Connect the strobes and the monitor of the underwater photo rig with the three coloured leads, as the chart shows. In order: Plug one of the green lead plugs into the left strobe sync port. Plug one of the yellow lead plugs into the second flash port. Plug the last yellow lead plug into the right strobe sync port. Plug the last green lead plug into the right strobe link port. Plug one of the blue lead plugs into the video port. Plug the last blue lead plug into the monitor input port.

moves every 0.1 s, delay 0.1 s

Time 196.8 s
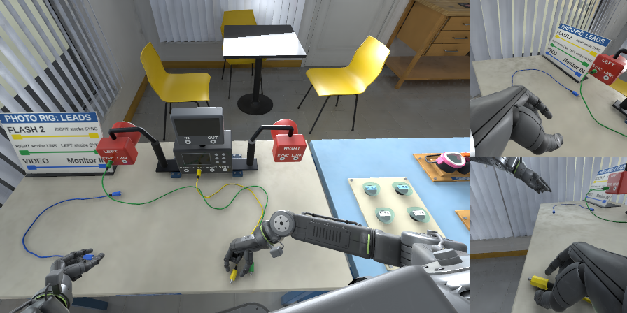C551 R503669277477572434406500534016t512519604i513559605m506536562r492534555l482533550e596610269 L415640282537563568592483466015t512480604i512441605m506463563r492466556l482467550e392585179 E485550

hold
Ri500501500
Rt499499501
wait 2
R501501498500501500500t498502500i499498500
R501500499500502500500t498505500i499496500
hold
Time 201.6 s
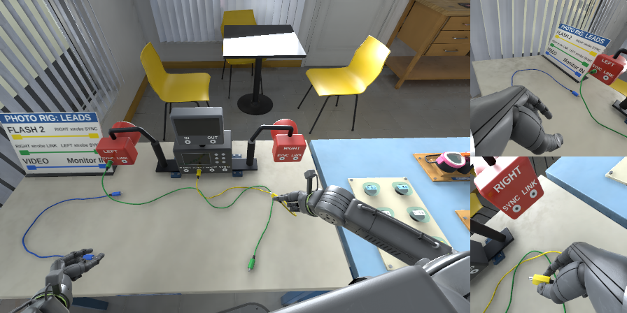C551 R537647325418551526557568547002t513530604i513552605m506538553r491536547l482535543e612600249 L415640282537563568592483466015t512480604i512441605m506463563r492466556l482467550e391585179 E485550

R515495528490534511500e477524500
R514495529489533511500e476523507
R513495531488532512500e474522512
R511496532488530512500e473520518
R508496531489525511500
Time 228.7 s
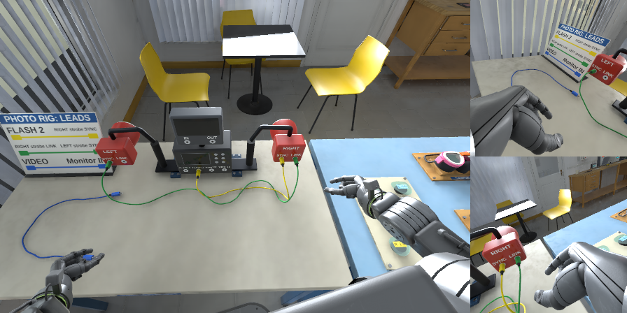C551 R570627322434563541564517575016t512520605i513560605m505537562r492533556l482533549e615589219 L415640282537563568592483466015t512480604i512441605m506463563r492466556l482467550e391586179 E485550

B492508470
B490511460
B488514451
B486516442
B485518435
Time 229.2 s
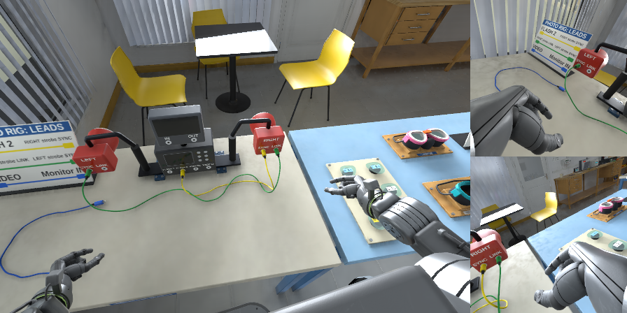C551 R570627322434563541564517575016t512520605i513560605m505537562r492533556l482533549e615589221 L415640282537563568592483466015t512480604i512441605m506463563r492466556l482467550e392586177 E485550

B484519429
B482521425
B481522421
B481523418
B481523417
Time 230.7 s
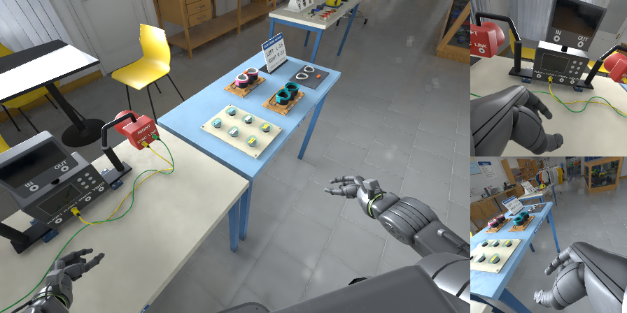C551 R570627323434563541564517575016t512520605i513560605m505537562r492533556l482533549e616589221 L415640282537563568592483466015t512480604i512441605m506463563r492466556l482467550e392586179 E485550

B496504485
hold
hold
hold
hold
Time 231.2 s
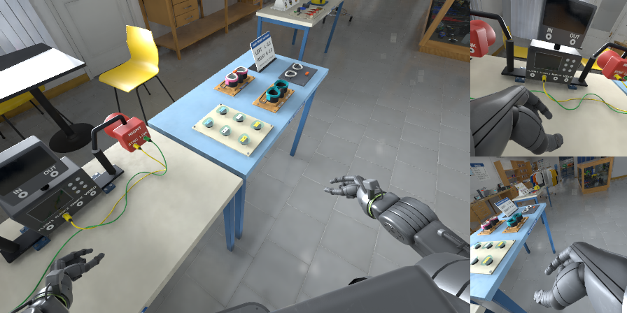C551 R570627323434563541564517575016t512520605i513560605m505537562r492533556l482533549e615589218 L415640282537563568592483466015t512480604i512441605m506463563r492466556l482467550e391586179 E485550

hold
hold
E504500
E521499
E550499
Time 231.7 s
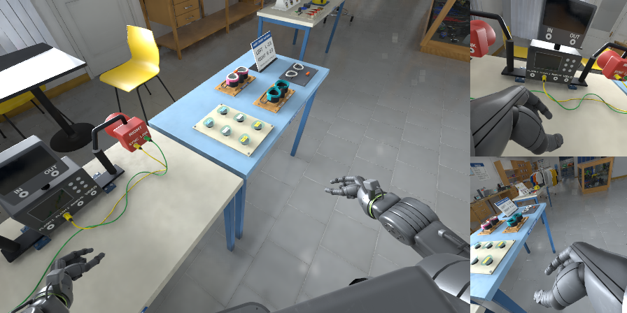C551 R572627321435563542565517574016t512520605i513560605m505537562r492533556l482533549e615589216 L416640283538563567592483464015t512480604i512441605m506463563r492466556l482467550e390586181 E486550

E584498
E615498
E635498
E642498
E635498
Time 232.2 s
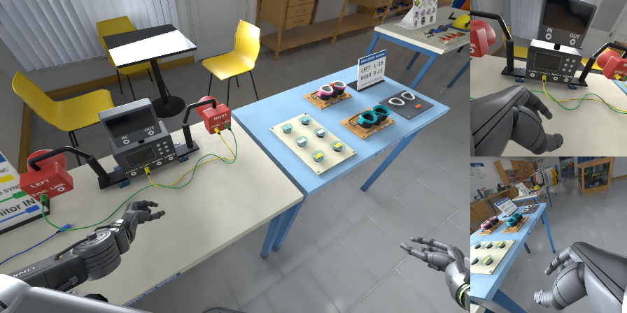C550 R613627268469563571595517527016t512520605i513560605m505537562r492533556l482533549e592590156 L462640321569563536557483420015t512480604i512441605m506463563r492466556l482467550e385586249 E519549

E614498
E582498
hold
hold
hold
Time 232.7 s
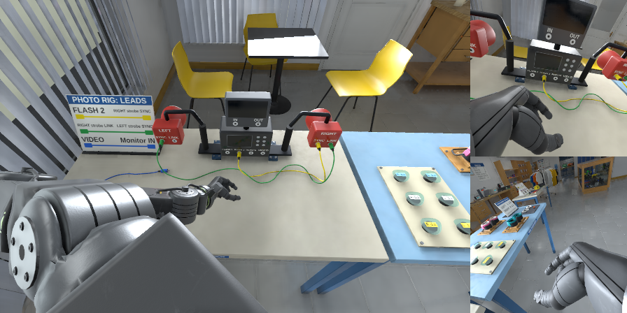C550 R621628218501563577597517485016t512520605i513560605m505537562r492533556l482533549e556590125 L505640329577563504519483403015t512480604i512441605m506463563r492466556l482467550e406586295 E544549

hold
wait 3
L493498504500499500500
L483496510500498500500e491488493
L468492518500496501500e483484478
L454490525500493501500e478484462
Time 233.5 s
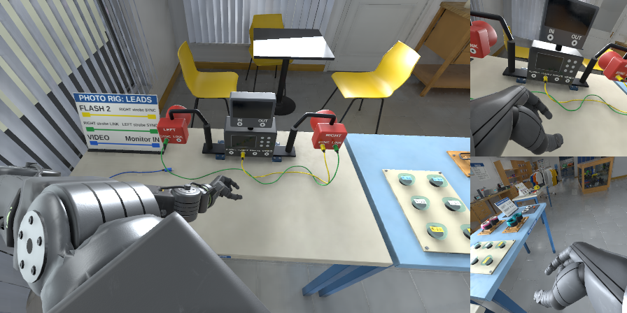C550 R621628217501563577597517484016t512520605i513560605m505537562r492533556l482533549e555590125 L503640331577563504520482404015t512480604i512441605m506463563r492466556l482467550e403583294 E544549

L442488530501492502500e477485449
L434488532502491502500e481490442
L430489533503492503500e488499437
L428492533503493503500e495507439
L428495533503495503500e500511449
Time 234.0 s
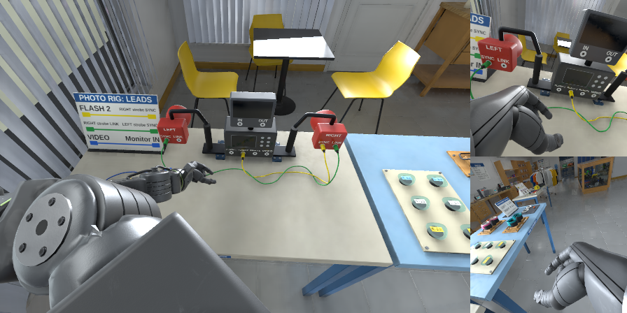C550 R621628217501563578597517484016t512520605i513560605m505537562r492533556l482533549e555590125 L482636342575565512529484406015t512480604i512441605m506463563r492466556l482467550e397578277 E544549

L427499532503497502500e502509463
L427504532504499502500e502506478
L428508531504501502500e501503491
L428514531505503503500e502506501
L429517531505504504500e513529501
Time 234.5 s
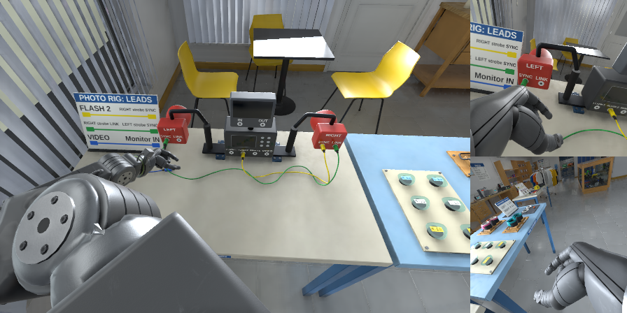C550 R621628217501563578597517484016t512520605i513560605m505537562r492533556l482533549e555590125 L449637357572567516532489406015t512480604i512441605m506463563r492466556l482467550e396580264 E544549

L432523530506506503500e527554504
L438530527506509502500e533560515
L450539523506511502500e533550530
L463544519505511502500
L480540514504508502500
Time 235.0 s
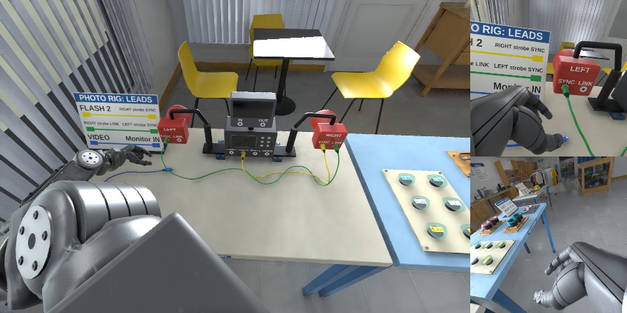C550 R621627217501563578597517484016t512520605i513560605m505537562r492533556l482533549e556590125 L422648369571569514522497402015t512480604i512441605m506463563r492466556l482467550e408600272 E544549

L493532508502505501500
L501519504
hold
hold
hold
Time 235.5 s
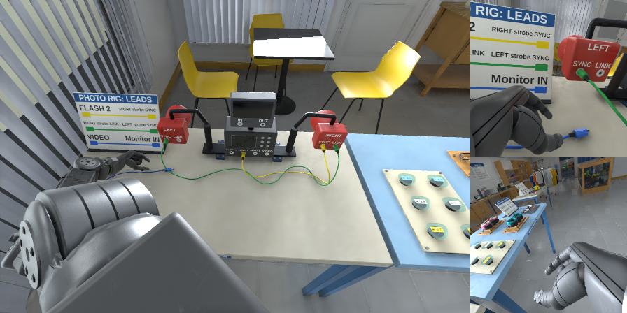C550 R621628217501563577597517484016t512520605i513560605m505537562r492533556l482533549e555590124 L418659372571569511516500401015t512480604i512441605m506463563r492466556l482467550e413605278 E544549

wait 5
L501500499
hold
hold
hold
L511502502500501500500t500501500i500499500
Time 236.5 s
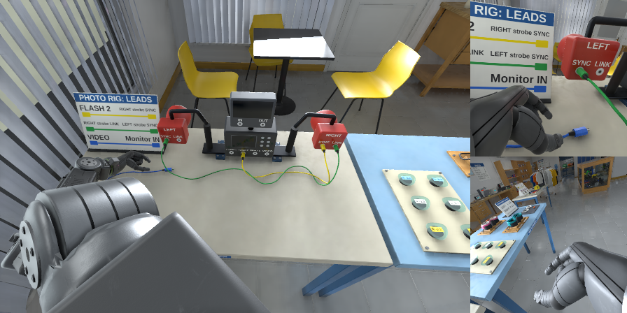C550 R621627217501563577597517484016t512520605i513560605m505537562r492533556l482533549e555590125 L419659372571569511516500401015t512480604i512441605m506463563r492466556l482467550e413605278 E544549

L522506504500503500500
L533514506500506500500
L537521508500508501500
L531525506
L522523504500504500500
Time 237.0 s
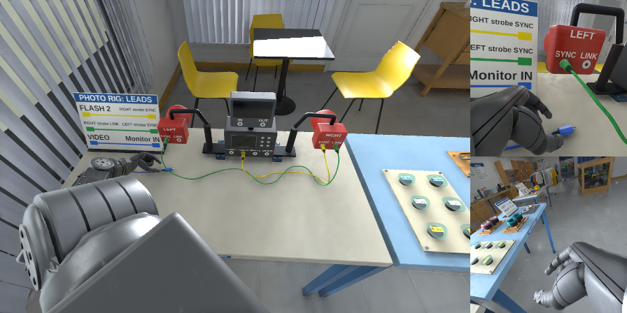C550 R621628217501563577597517484016t512520605i513560605m505537562r492533556l482533549e555590125 L430665374572570506508500400017t512481604i513440605m506463563r492466556l482467550e418608282 E544549

L512518502
L506512500
hold
L501503499
hold
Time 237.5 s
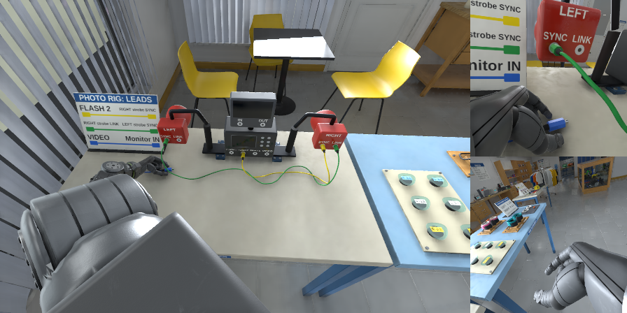C550 R621628217501563577597517484016t512520605i513560605m505537562r492533556l482533549e555590125 L433670374572569505507500400016t513481604i513440605m506463563r492466556l482467550e421610285 E544549

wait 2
L501500500t499496500i500504500
L500499499500499501500
Lt499495500i500504500
L500499499t499496500i500504500
Lt499496500i500504500
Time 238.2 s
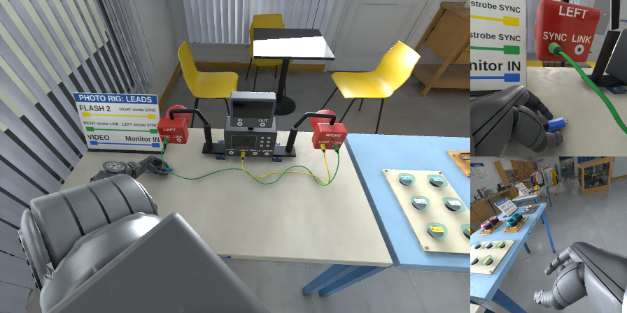C550 R621628217501563577597517484016t512520605i513560605m505537562r492533556l482533549e555590125 L433670374571570506508500400010t513477604i513444605m506463563r492466556l482467550e421610283 E544549

Lt500496500i500504500
Lt500496500i500504500
Lt500496500i501504500
Lt500497499
Lt501490496i502510496m500500498r500500498l500500498
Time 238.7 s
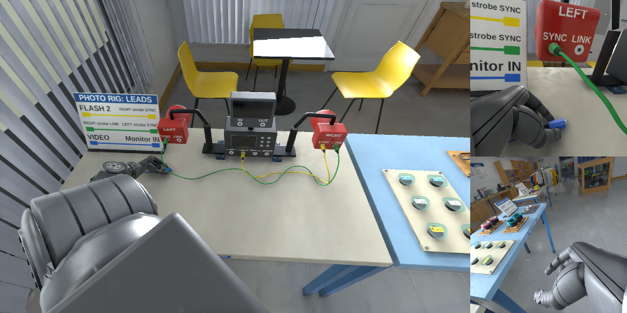C550 R621628217501563577597517484016t512520605i513560605m505537562r492533556l482533549e555590125 L433670374571570506508500400004t513473605i513448606m506463563r492466556l482467550e421610283 E544549

Lt502482493i503517493m500500497
Lt501483494r500500497l501500498
Lt501490497i501509497m500500497l501500498
Lt501493498i499507497m500500497r500500498
Lr500500498l500500498
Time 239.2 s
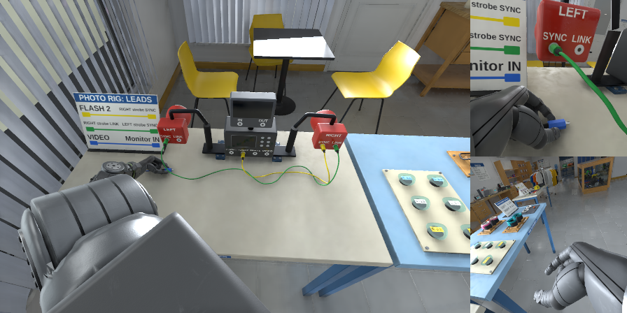C550 R621628217501563577597517484016t512520605i513560605m505537562r492533556l482533549e555590125 L433670374571570506508500400003t512472604i515449605m506463559r492466553l483467547e421610283 E544549

Lm500500497r500500498l500500498
Lr500500498
hold
L499497493m500500498r500500498l500499498
L499493483
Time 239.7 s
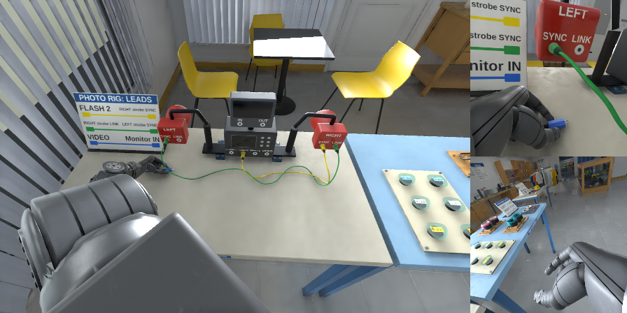C550 R621628217501563577597517484016t512520605i513560605m505537562r492533556l482533549e555590124 L433670374571570506508500400003t513472604i513449605m506463555r492466550l482467545e421610283 E544549

L501487468496502499500
L506481454491505498500t502492498i502509498m500499499r500499499l500499499e472481459
L513478444485507498500t502490497i502510497m500499499e467472457
L520476439482507498500t502488496i502512496e466466459
L527477439480506499500t502486495i502514495r499499499
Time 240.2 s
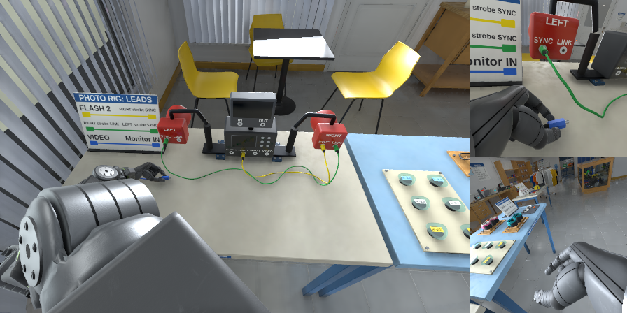C550 R621628217501563578597517484016t512520605i513560605m505537562r492533556l482533549e555590125 L435664358572570495503490401003t513472604i514449605m506462553r492465548l482465543e413606271 E544549

L532478440479505499500t502485494i502515494e479470466
L538479443479504499500t502484494i502516494e491483467
L542480447478502500500r500499499e503497467
L547481452478499501500e512510469
L550483457477495502500e520520472
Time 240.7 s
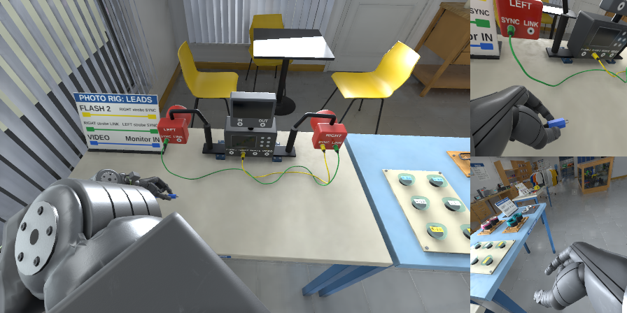C550 R621628217501563577597517484016t512520605i513560605m505537562r492533556l482533549e555590125 L452654331571564470499458409003t513471604i513449605m506462553r491464547l482465543e406596253 E544549

L554486465478491503500e521522480
L557488472478487503500
L559491481480483502500e513516503
L560494490482480502500e511516513
L559497499484477501500e511517522
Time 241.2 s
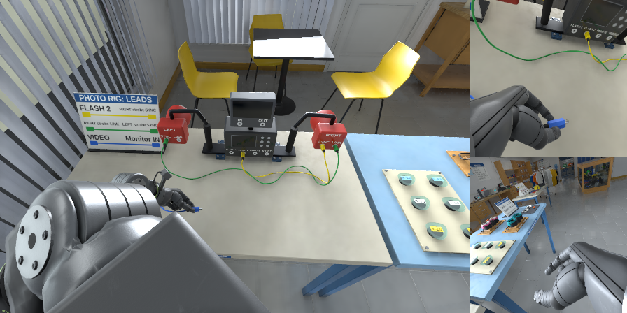C549 R621628217501563578597517484016t512520605i513560605m505537562r492533556l482533549e555590125 L472649320574557465514436425003t513471604i513449605m506462553r491464547l482465543e412603248 E544549

L557498506486475500500e511518531
L554501513487473499500e510517538
L552503518489471498500e512516542
L549505523490470497500e515515545
L546507527492470497500e523518541
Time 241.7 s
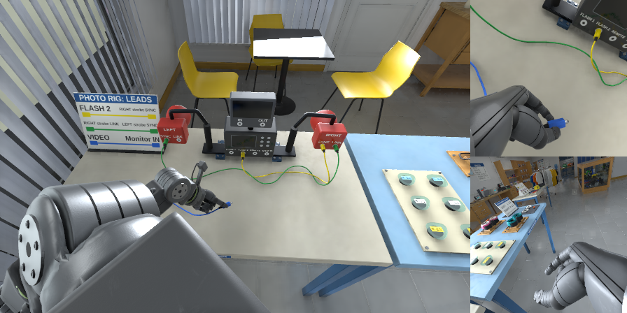C550 R621628217501563577597517484016t512520605i513560605m505537562r492533556l482533549e555590125 L498650325585551487540422451003t513471604i513449605m506462553r491464547l482465543e418611264 E544549

L543507530493470496500e529520538
L541508533494470495500e538524528
L539509536495470494500e548527518
L538510538495470493500e556528510
L536511540496471492500e563527504
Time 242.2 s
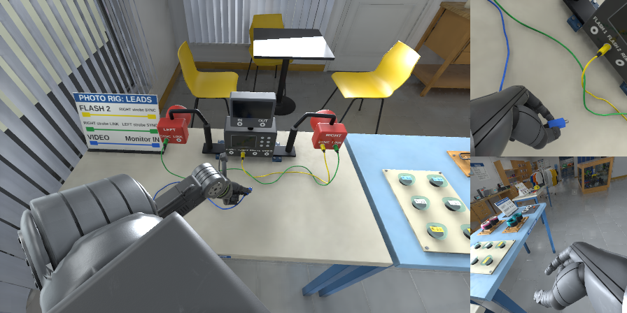C550 R621628217501563577597517484016t512520605i513560605m505537562r492533556l482533549e555590125 L515653340587545520549416478003t514471604i513449605m506462553r491464547l482465543e434621275 E544549

L535511542497471492500e567524502
L533511544497471491500e566519503
L531511545498471491500e564512507
L527511546498472491500e559506510
L523510546499474491500e554502513
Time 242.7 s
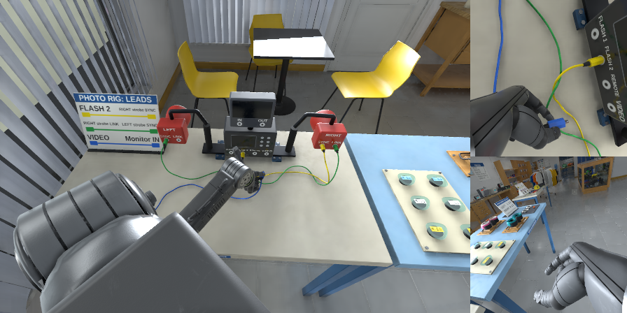C550 R621628217501563577597517484016t512520605i513560605m505537562r492533556l482533549e555590125 L529657360577536553542409501003t514471604i513449605m506462553r491464547l482465543e460628278 E544549

L517508540499479492500e542499515
L511506532500486495500
L505503520
L501501510500497499500
Lt501486495i503515494
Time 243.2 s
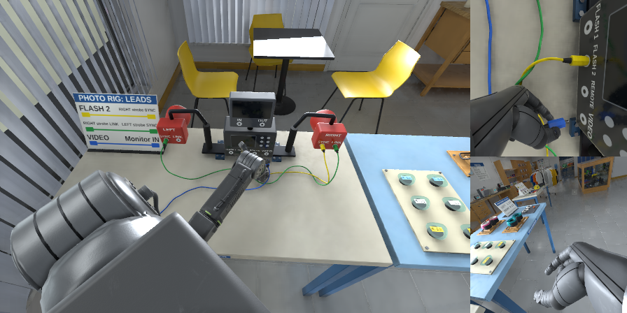C550 R621628217501563577597517484016t512520605i513560605m505537562r492533556l482533549e555590124 L534659372568531566535407509003t514471604i513449605m506462553r491464547l482465543e472628283 E544549

Lt500491497i502510497m500500499
Lt500494498i501507498
Lm499500500
Lm500500501r500500501
hold
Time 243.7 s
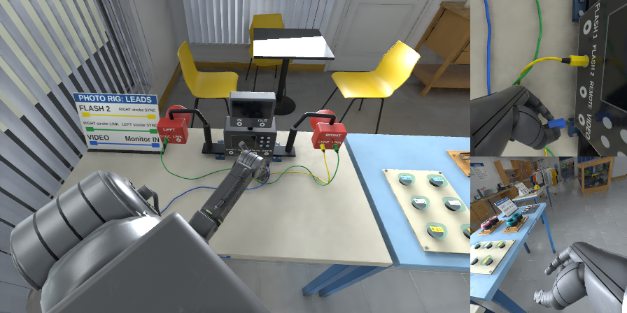C550 R621628217501563577597517484016t512520605i513560605m505537562r492533556l482533549e555590125 L534659373568531567534406509003t513472604i513449605m505462552r491464547l482465543e472627283 E544549

L497500500
hold
hold
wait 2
L499499504501500500500
L499499508
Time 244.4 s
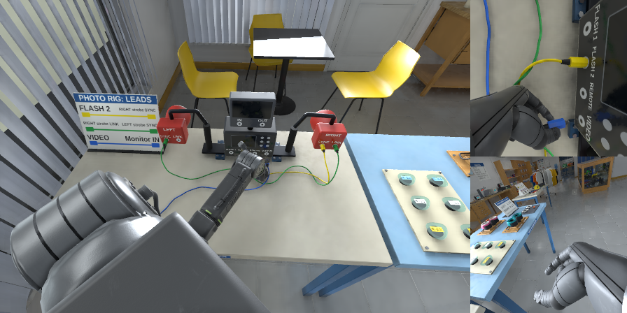C550 R621628217501563577597517484016t512520605i513560605m505537562r492533556l482533549e555590125 L533660373568531567534406509003t513472604i513449605m506462553r491464548l482465543e472627283 E544549

L499499511502501500500
L499499512
L499499510
L500499509
L499499508501500500500
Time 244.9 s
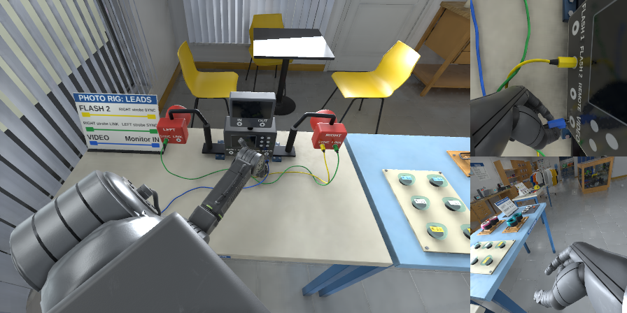C550 R621628217501563577597517484016t512520605i513560605m505537562r492533556l482533549e555590124 L533659377568530567534406507003t513472604i513449605m506462553r491464548l482465543e472627286 E544549

L499499507
L499499505
Lt501492498i501509497
Lt502490498i502511497
Lt502489497i502512496r500500499
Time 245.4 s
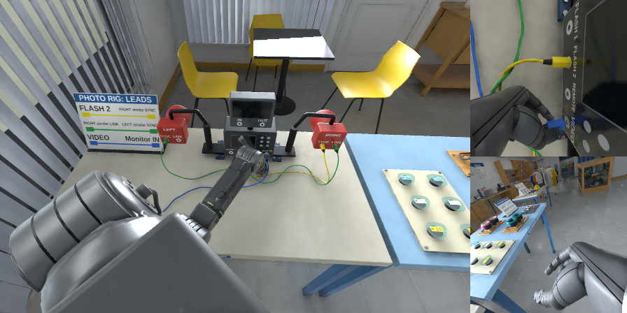C550 R621628217501563578597517484016t512520605i513560605m505537562r492533556l482533549e555590125 L534659379568530567535406506003t512471604i513449605m506462553r491464548l482465543e473626288 E544549

Lt502487496i502514495
Lt503485495i503516494
L499500499t503483494i503518493
L499500495m500500499
L499500491
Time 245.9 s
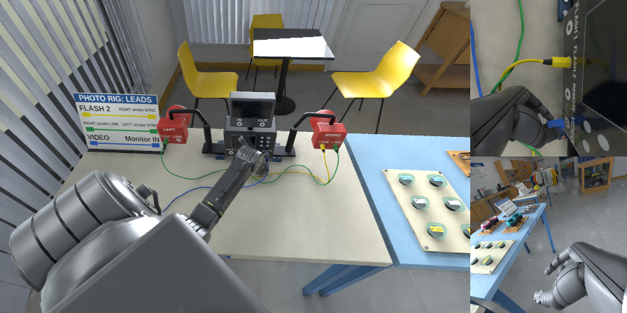C550 R621628217501563578597517484016t512520605i513560605m505537562r492533556l482533549e555590125 L533659379568529567535406506002t512471604i513449605m506462553r492464547l482465543e473626288 E544549

L498500487t502489496i502513496
L498499488t501493498i501508498
Lm500500501
Li501509497
hold
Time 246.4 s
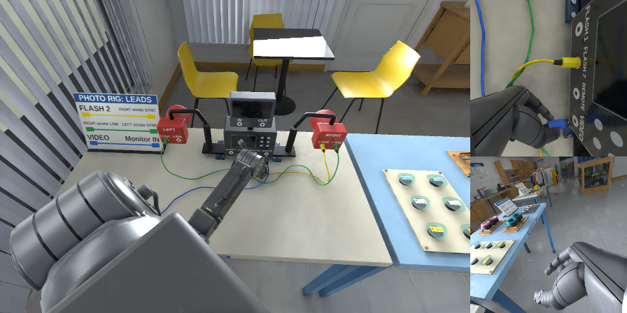C550 R621628217501563578597517484016t512520605i513560605m505537562r492533556l482533549e555590125 L533659375568529567535406506003t512471604i513448606m506462553r492464547l482465543e472627285 E544549

hold
L499500504497500499500
L499500507495501499500
L499499509
L499499509
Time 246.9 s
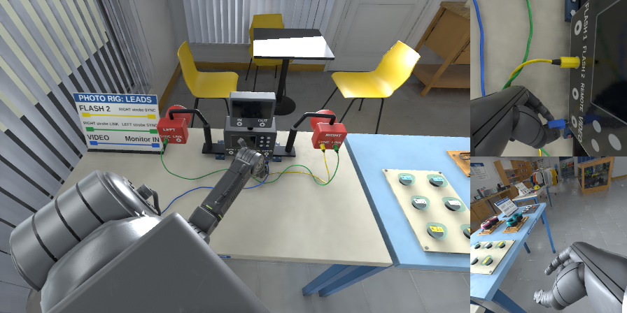C550 R621628217501563577597517484016t512520605i513560605m505537562r492533556l482533549e555590125 L533659377569531565534406509003t512471604i513449605m506462553r492464547l482465543e473626287 E544549

L499500508
L499499507
L499499505
Lt502491497i502510497
Lt503489497i502512497
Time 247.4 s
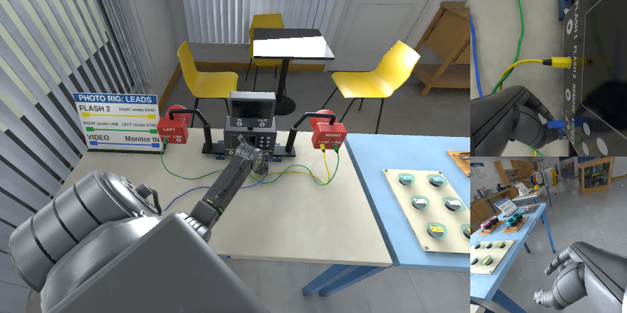C550 R621628217501563578597517484016t512520605i513560605m505537562r492533556l482533549e555590125 L533659380569532565534406510003t511471604i513449605m506462553r492464547l482465543e474626290 E544549

Lt503488496i502513496
Lt503486495i503515494
Lt503484494i503517493
Lt504476490i504525489
L499498501t505473487i505528485
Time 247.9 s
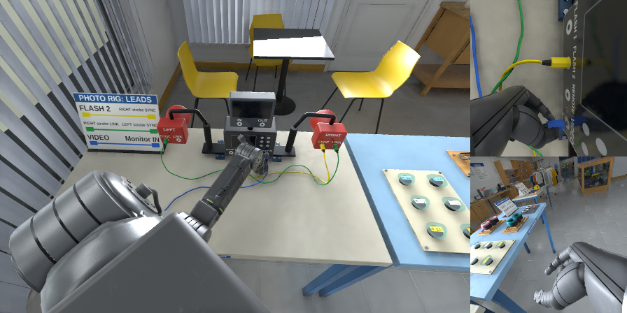C550 R621628217501563578597517484016t512520605i513560605m505537562r492533556l482533549e555590125 L533659380569532565534407510002t511470604i514449605m506462553r492464547l482465543e474626290 E544549

L499497502t505472487
L499497503i505529485
L500497504
L500497505
L500497505
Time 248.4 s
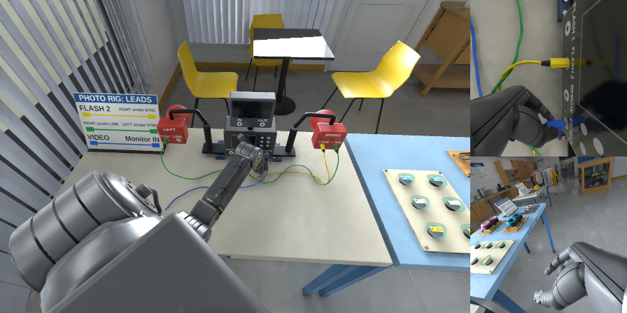C550 R621628217501563578597517484016t512520605i513560605m505537562r492533556l482533549e555590125 L533659380569532565534407510001t510469604i513449606m506462553r492464547l482465543e474625290 E544549

hold
hold
L501498504
hold
hold
L501498505
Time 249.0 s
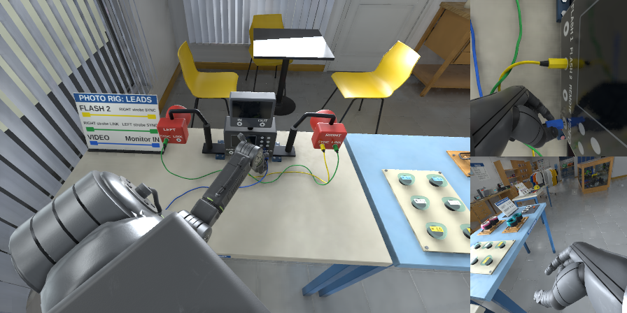C549 R621628217501563578597517484016t512520605i513560605m505537562r492533556l482533549e555590125 L533659380569533565534407510001t510469604i513449606m506462553r492464547l482465543e474625291 E544549

L502498507
L503498508
L503498509e501497508
L503498510
L502498510
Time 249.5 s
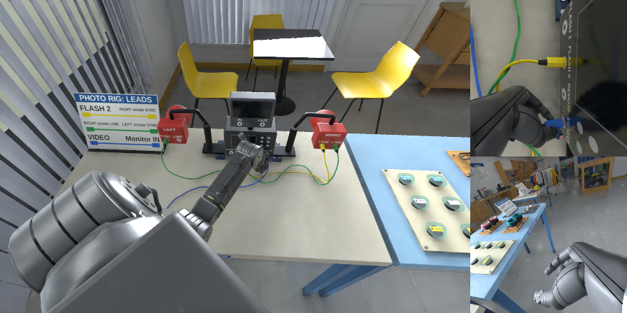C549 R621628217501563578597517484016t512520605i513560605m505537562r492533556l482533549e555590125 L534659382569533564534407511001t509468603i513448606m506462553r492464547l482465543e474625292 E544549

hold
L501498509
hold
hold
hold
